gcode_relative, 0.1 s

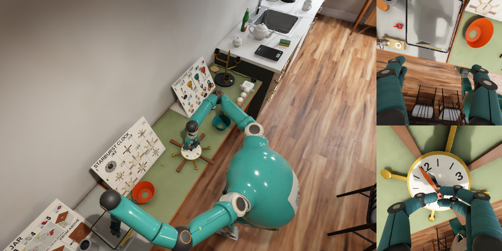R 442 -99 54, 0 1 -100, -61 -79 -1, 0, tips 0 -11 129, 12 9 131, -12 3 129. L 519 480 291, 0 0 -100, 0 -100 0, 126, tips 0 75 145, 12 -74 147, -12 -74 147. Base. Camera 163 603 1298, 24 -56 -80, -92 -39 0

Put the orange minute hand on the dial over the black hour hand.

T1 G91 G1 X0.2 Y0.4 Z-0.8 A0.0 B0.0 C1.1 S0.0
